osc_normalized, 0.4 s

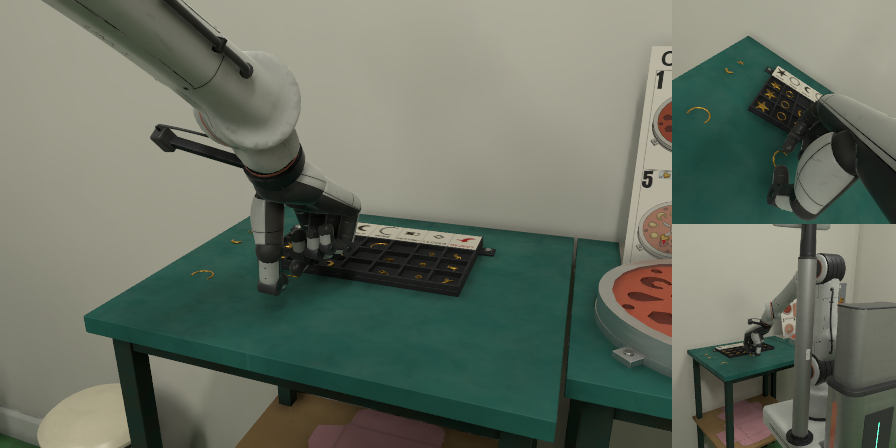R 546 91 869, -1 8 -100, 99 15 0, 11, tips 24 43 154, 25 88 157, 9 63 98, -14 58 86, -31 57 78. Base. Camera 16 -345 1198, 78 53 -34, 56 -83 -2

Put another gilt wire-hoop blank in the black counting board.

[0.533, -0.208, -0.003, 0.003, 0.002, 0.018, 0.89, 0.000, 0.000, 0.000, 0.000, 0.000, 0.000, 0.000, 0.000, 0.000, 0.000, 0.000, 0.000, 0.000, 0.000, 0.000, 0.000, 0.000, 0.000]
